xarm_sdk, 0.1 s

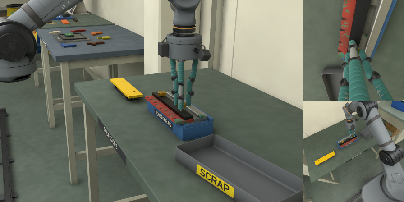R 651 -50 94, 0 0 -100, 59 81 0, 25. Base. Camera 181 -938 467, 36 86 -35, 92 -39 0
arm.set_servo_cartesian([651.4, -50.1, 93.9, 179.9, 0.0, 143.9])
arm.set_gripper_position(168)
base.move(0.0, 0.0, 0.0)

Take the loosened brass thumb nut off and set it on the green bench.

arm.set_servo_cartesian([650.3, -50.2, 102.4, 179.9, 0.0, 143.1])
arm.set_gripper_position(109)
base.move(0.0, 0.2, 0.0)
